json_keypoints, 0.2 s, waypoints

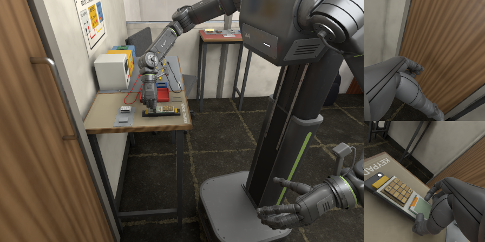R 438 -172 25, -4 1 -100, 19 98 1, 18, tips 14 18 91, 15 59 92, 5 38 53, -9 35 47, -18 35 43. L 263 374 106, 52 -71 -48, -78 -62 7, 81, tips 13 10 103, 18 -89 104, 3 -90 105, -11 -90 102, -24 -88 86. Base. Camera 531 603 517, -21 -79 -58, -97 26 1
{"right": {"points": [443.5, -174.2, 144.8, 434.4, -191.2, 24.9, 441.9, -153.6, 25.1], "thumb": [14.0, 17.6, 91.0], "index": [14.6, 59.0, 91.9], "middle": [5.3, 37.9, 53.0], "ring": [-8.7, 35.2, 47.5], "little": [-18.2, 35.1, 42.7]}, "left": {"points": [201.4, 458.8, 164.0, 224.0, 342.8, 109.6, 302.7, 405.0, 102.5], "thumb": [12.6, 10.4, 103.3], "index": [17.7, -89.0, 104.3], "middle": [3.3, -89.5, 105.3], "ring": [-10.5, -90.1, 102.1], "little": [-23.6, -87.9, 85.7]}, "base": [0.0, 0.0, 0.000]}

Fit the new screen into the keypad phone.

{"right": {"points": [440.8, -175.6, 143.4, 433.3, -185.3, 23.4, 437.8, -162.5, 23.6], "thumb": [14.1, 25.1, 88.4], "index": [15.9, 49.7, 88.5], "middle": [5.3, 37.4, 53.7], "ring": [-8.4, 35.0, 47.4], "little": [-17.9, 35.2, 42.6]}, "left": {"points": [201.2, 458.8, 163.9, 223.8, 342.7, 109.6, 302.5, 405.0, 102.5]}}
